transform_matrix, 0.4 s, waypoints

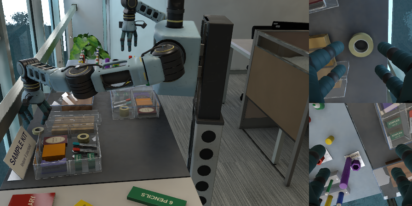R 271 -389 1061, 0 0 -100, 17 98 0, 90, tips 19 -53 131, 19 53 131, -19 53 131, -19 -53 131. L 591 84 861, 0 0 -100, 100 7 0, 43, tips 18 30 131, 19 -29 131, -19 -29 131, -19 29 131. Base. Camera 84 1127 1451, 2 -91 -42, -100 -5 4
right matrix: -0.985 0.174 -0.004 0.271 0.174 0.985 0.001 -0.389 0.004 0.000 -1.000 1.061; gripper: 0.090; thumb: 0.019 -0.053 0.131; index: 0.019 0.053 0.131; middle: -0.019 0.053 0.131; ring: -0.019 -0.053 0.131
left matrix: -0.067 0.998 -0.003 0.591 0.998 0.067 0.005 0.084 0.005 -0.003 -1.000 0.861; gripper: 0.043; thumb: 0.018 0.030 0.131; index: 0.019 -0.029 0.131; middle: -0.019 -0.029 0.131; ring: -0.019 0.029 0.131
base: 0.000 0.000 0.000

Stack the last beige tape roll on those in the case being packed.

right matrix: -0.985 0.173 -0.004 0.271 0.173 0.985 0.001 -0.389 0.004 0.000 -1.000 1.061; ring: -0.019 -0.054 0.131
left matrix: -0.036 0.999 0.001 0.592 0.999 0.036 0.002 0.084 0.002 0.001 -1.000 0.815; index: 0.019 -0.030 0.131; middle: -0.019 -0.030 0.131; ring: -0.019 0.030 0.131
